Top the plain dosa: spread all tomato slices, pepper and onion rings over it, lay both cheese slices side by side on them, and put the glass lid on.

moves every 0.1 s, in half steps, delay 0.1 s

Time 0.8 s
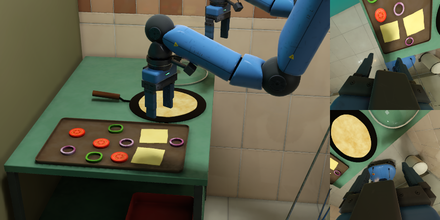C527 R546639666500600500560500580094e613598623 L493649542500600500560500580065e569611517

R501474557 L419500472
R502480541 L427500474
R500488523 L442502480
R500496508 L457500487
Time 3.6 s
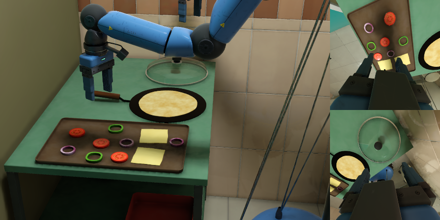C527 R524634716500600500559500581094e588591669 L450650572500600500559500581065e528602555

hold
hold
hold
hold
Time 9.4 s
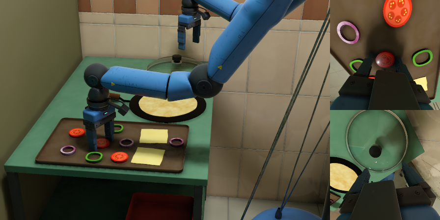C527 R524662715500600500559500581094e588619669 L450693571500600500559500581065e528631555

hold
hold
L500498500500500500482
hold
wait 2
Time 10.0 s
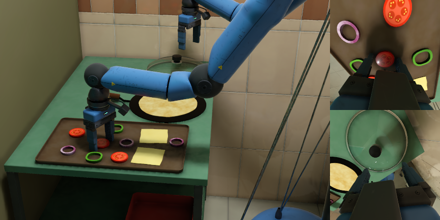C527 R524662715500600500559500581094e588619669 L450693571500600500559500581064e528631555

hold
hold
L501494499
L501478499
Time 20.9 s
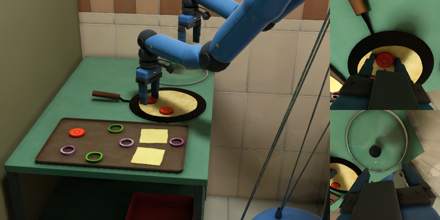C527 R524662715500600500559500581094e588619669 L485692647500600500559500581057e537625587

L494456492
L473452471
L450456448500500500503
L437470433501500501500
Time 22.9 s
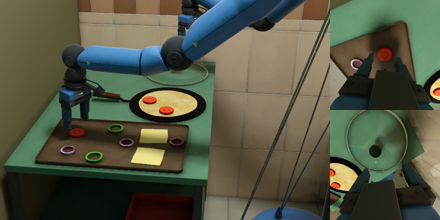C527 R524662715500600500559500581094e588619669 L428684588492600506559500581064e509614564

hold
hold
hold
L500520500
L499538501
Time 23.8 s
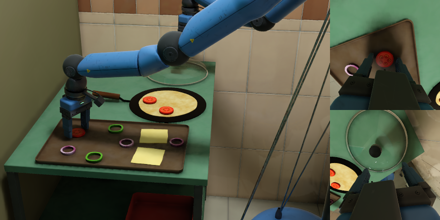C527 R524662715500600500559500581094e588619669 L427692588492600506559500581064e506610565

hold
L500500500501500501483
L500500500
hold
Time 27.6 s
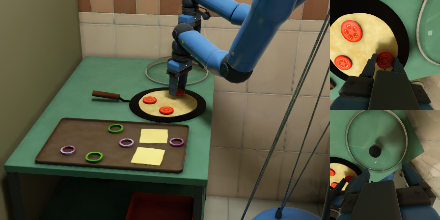C527 R524662715500600500559500581094e588619669 L511689658491599506559500581048e553632584

L499504499
hold
hold
L500500500500500500510
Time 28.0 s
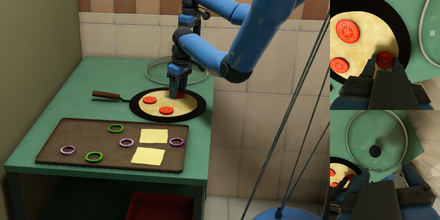C527 R524662715500600500559500581094e588619669 L511691658492599506559500581048e553632584

hold
hold
hold
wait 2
L500486497
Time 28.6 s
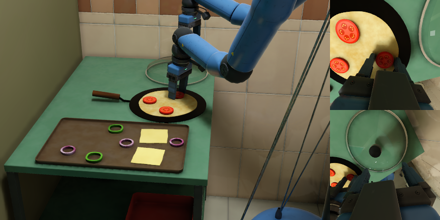C527 R524662715500600500559500581094e588619669 L511691658492599506559500581058e553632584

L497464494
L481452479
L460452453499500499500
L442466430499500499489
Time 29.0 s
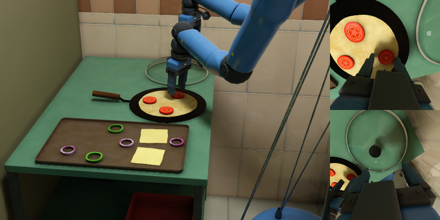C527 R524662715500600500559500581094e588619669 L509685656491599506559500581058e553633583

L435482420497500497500
L432492418497500497477
L432496418497500497500
L434498416496500496467
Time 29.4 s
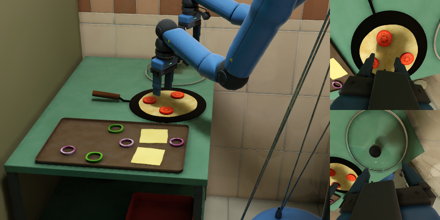C527 R524662715500600500559500581094e588619669 L493680637494600505559500581058e548635574

L432500418496498496500
L432500418496498496500
L432500418496500496500
L432502418497500497500
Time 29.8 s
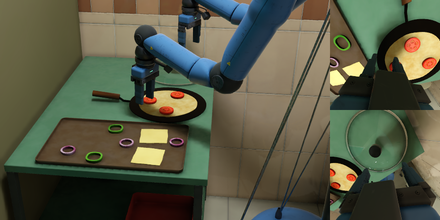C527 R524662715500600500559500581094e588619669 L478680618498600502559500581032e541634569

L432504418497500497500
L435506420497500497500
L437508425
L447510434497500500500
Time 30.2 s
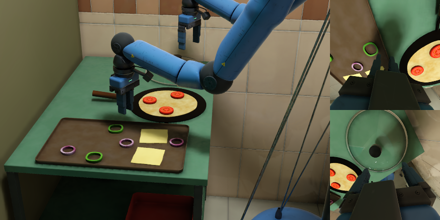C527 R524662715500600500559500581094e588619669 L463681600500600501559499581025e533632564

L461510451
L476510471
L490508487
L500506500
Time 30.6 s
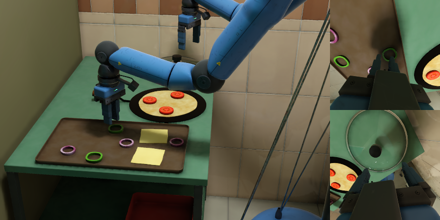C527 R524662715500600500559500581094e588619669 L455683591500600500559500581025e530630562

L501504501
hold
hold
L500518500
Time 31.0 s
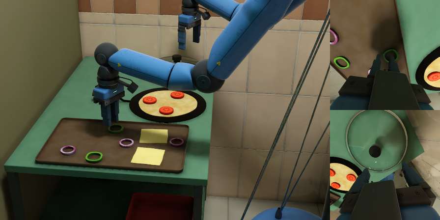C527 R524662715500600500559500581094e588619669 L456684591500600500559500581025e530630562

L501536501
L501538501
L500532500
L500518500
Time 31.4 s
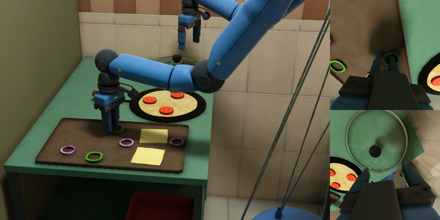C527 R524662715500600500559500581094e588619669 L456691591500600500559500581025e530631562

hold
hold
L500498500500500500482
hold
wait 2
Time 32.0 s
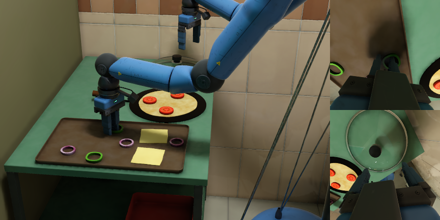C527 R524662715500600500559500581094e588619669 L455693591500600500559500581025e530630562

hold
hold
hold
hold
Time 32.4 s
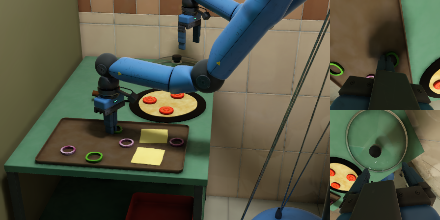C527 R524662715500600500559500581094e588619669 L455693591500600500559500581005e530630562

L503478500
L509456503500500500496
L530448518
L554450536500496500500
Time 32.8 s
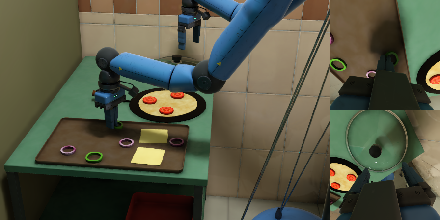C527 R524662715500600500559500581094e588619669 L458685593500600500559500581005e532632563

L573464546500492500509
L581480551500488500500
L566494541501490499500
L530500518
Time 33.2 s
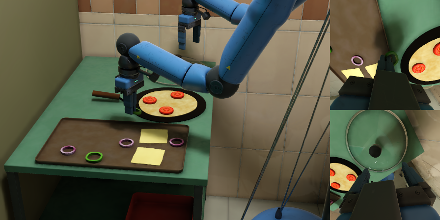C527 R524662715500600500559500581094e588619669 L473680602499600500553501585005e540635564

L506500503500498497500
hold
hold
L500500500
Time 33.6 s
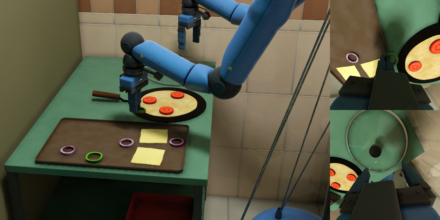C527 R524662715500600500559500581094e588619669 L475680603501600500552500585005e542636564

L503498500
L513498507500498500500
L527500515500494500500
L533500518500494500500
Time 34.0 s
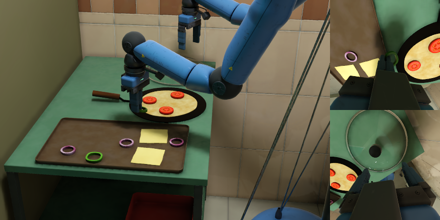C527 R524662715500600500559500581094e588619669 L477680604501600500551500586005e543636564

L536500521500494500500
L553498532501490501500
L574498544500484500500
L584502551500482500500
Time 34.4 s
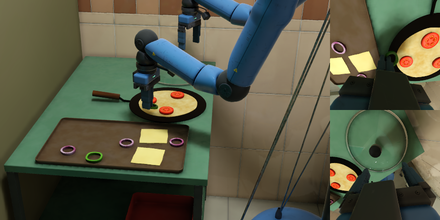C527 R524662715500600500559500581094e588619669 L487680611500600500545500589005e548638564

L584504554500484500500
L583510552500486500500
L580518550501488499500
L564530540501494499500
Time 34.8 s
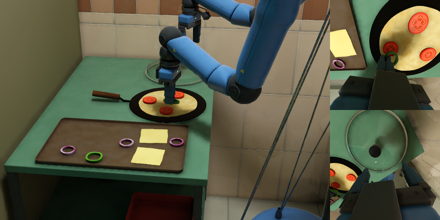C527 R524662715500600500559500581094e588619669 L508682624500600500533500594005e558640564

L544542526
L524542515
L509534506
L500520500
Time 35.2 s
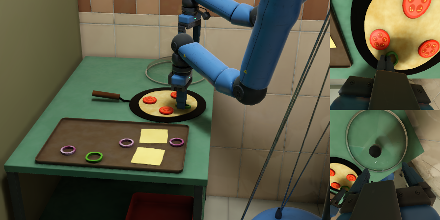C527 R524662715500600500559500581094e588619669 L514691628500600500532500595005e561641563

hold
L500500500
hold
L500498500500500500513
hold
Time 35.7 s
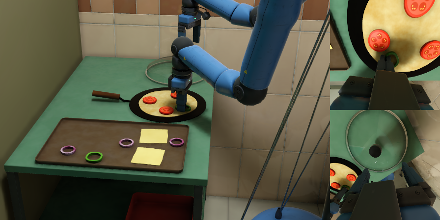C527 R524662715500600500559500581094e588619669 L514692628500600500532500595005e561641563

L500500500
hold
hold
hold
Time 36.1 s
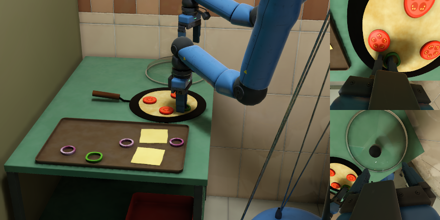C527 R524662715500600500559500581094e588619669 L514692628500600500532500595018e561641563

L500498500
L499480499
L494458494
L476450474
L453454448
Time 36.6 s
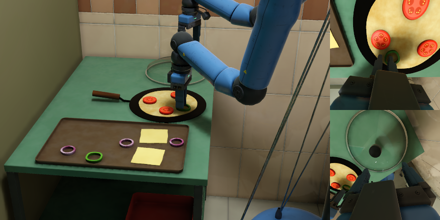C527 R524662715500600500559500581094e588619669 L512684625500600500532500595018e560641563

L437468430
L431484425500500500504
L430494423
L428498422499500501506
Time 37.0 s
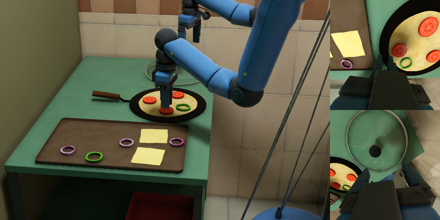C527 R524662715500600500559500581094e588619669 L497680609500600501532499595018e557641560

L428500422
L428500422
L428500422
L428500422
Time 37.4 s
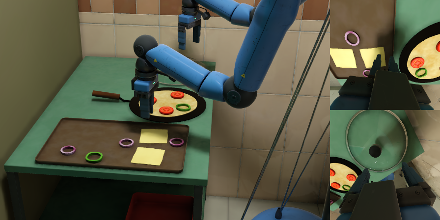C527 R524662715500600500559500581094e588619669 L481680592500600501532499595024e550640557

L428500422
L428500422
L428502425
L428504425
